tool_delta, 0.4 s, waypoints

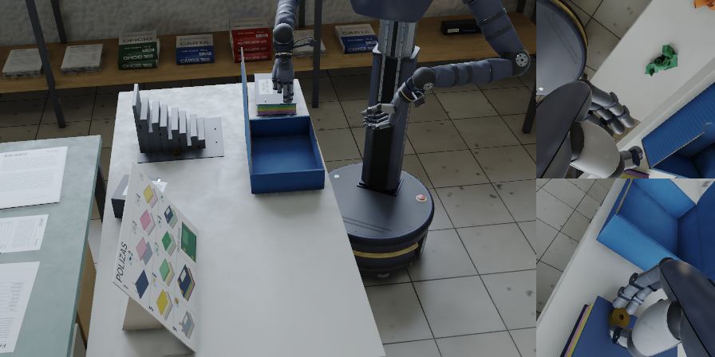R 51 1178 1958, 0 100 1, -1 1 -100, 18, tips 14 28 124, 24 60 126, 6 62 125, -9 40 58, -21 39 53. L 301 1130 1736, -97 21 9, -21 -98 2, 24, tips 15 -28 124, 21 -66 125, 4 -66 125, -12 -67 122, -28 -69 109. Base. Camera 2046, -1 62 78, 100 2 0

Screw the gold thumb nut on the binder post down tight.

R501499501501500531485t502513496i498492497m500494498r499502498l500501499 L500500500499499500501t500500500i500500500m500500500r500500500l500500500 B500500500
